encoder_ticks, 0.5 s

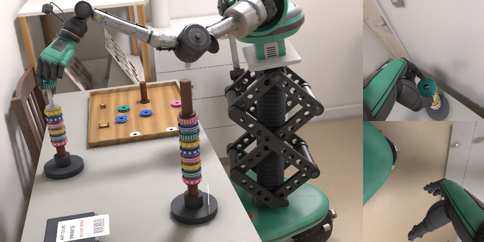R joints 37 68 -121 98 -158 35 -73, 7 -357 518, -69 16 -70, 60 -42 -68, 96, tips 15 -12 123, 21 106 124, 4 106 125, -13 107 122, -28 104 102. L joints 75 40 -23 55 18 -81 65, 682 536 1048, 34 -12 -93, -33 -94 0, 26, tips 15 -17 124, 15 -72 125, 6 -45 65, -10 -42 57, -22 -41 52. Torso joints 241. Base. Camera 243 1763 1460, 5 -91 -41, -100 -2 -7
2464,2818,668,3167,252,2442,1221,96,15,-12,123,21,106,124,4,106,125,-13,107,122,-28,104,102,2902,2508,1784,2670,2249,1122,2791,26,15,-17,124,15,-72,125,6,-45,65,-10,-42,57,-22,-41,52,241,0,0,2048

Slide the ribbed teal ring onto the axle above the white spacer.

2464,2818,668,3167,252,2442,1221,96,15,-12,123,21,106,124,4,106,125,-13,107,122,-28,104,102,2821,2512,1798,2690,2249,1173,2822,11,15,-25,123,16,-65,124,6,-45,64,-10,-43,57,-21,-41,52,241,0,0,2048
